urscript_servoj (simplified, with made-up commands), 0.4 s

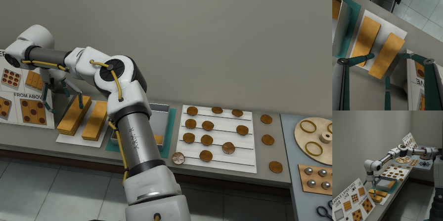R joints 106 -18 -102 58 106 -82 -10, 601 255 888, 0 0 -100, 11 99 0, 92, tips 0 -52 200, 45 26 200, -45 26 199. Torso joints 277. Base. Camera 8 -210 1610, 64 9 -77, 11 -99 -2
servoj([1.8451, -0.3081, -1.7877, 1.0129, 1.8501, -1.4378, -0.1750])
rq_move(121)
set_thumb([0.000, -0.052, 0.200])
set_index([0.045, 0.026, 0.200])
set_middle([-0.045, 0.026, 0.199])
set_torso([0.277])
set_base([0.000, 0.000, 0.0000])

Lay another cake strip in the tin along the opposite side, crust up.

servoj([1.8171, -0.3067, -1.8054, 1.0210, 1.8323, -1.4138, -0.1684])
set_thumb([0.000, -0.053, 0.200])
set_index([0.045, 0.026, 0.199])
set_middle([-0.045, 0.026, 0.200])
set_base([0.000, 0.000, -0.0001])
